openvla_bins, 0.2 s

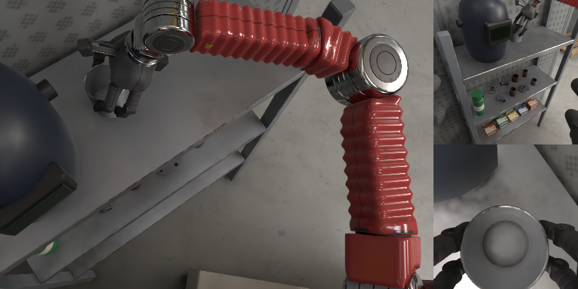R -196 -102 756, -55 28 79, -12 -96 26, 59, tips 19 -38 146, 18 37 146, -18 37 146, -18 -39 147. L -210 464 409, -8 -79 61, 99 -2 11, 126, tips 18 74 147, 18 -74 147, -18 -74 147, -18 74 147. Camera 1197, 10 -28 -96

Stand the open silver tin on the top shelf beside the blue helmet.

159 129 124 128 130 135 89 128 128 128 128 128 128 128 128 128 128 128 128 128 128 128 128 128 128 255 128 128 128 128 128 128 128 128 128 128 128 128
